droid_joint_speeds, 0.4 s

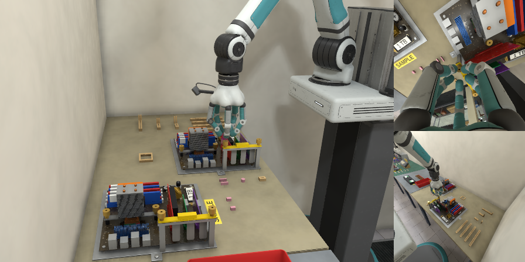R joints -23 21 116 0 43 -164, 493 182 936, 0 0 -100, -99 -12 0, 24, tips 0 -20 147, 18 -6 146, 12 16 147, -11 16 147, -19 -6 146. Torso joints 673. Base. Camera 760 1122 1332, -17 -91 -38, -98 18 1

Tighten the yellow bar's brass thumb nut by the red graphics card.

[0.00, 0.05, 0.01, 0.00, -0.06, 0.00, 0.85, 0.000, 0.000, 0.000, 0.000, 0.000, 0.000, 0.000, 0.000, 0.000, 0.000, 0.000, 0.000, 0.000, 0.000, 0.000, 0.000, 0.000, 0.000, 0.000]
